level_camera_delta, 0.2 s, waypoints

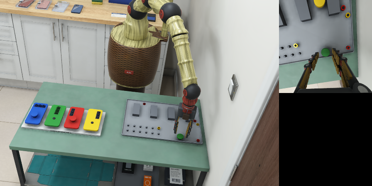R 337 1161 1158, 0 100 0, 98 0 -22, 50. Base. Camera 1220, 6 62 78, 100 -9 0

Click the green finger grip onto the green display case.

R501513500 B500500500
